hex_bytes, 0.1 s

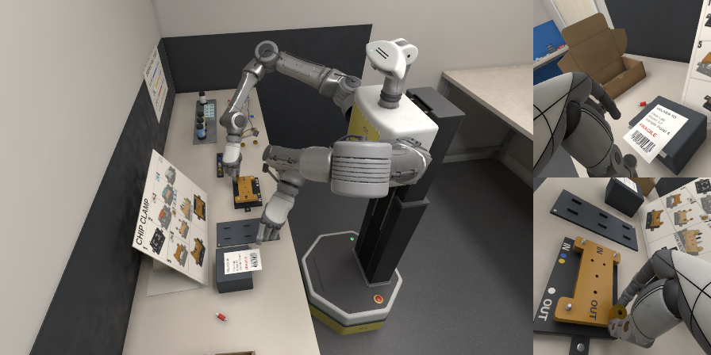R -149 838 930, 1 100 1, -24 1 -97, 7, tips 16 34 134, 17 67 135, 7 48 68, -12 47 60. L -30 728 542, -31 95 -7, 27 16 95, 34, tips 14 -16 125, 16 -86 127, 7 -47 80, -11 -43 71. Base. Camera 891, -2 67 74, 100 2 0

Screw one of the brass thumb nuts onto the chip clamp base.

7FA8017FD7F78048D8FFF800800800800800800800800800800800800800800800800800800ABD800800800800800800800800800800800800800800800
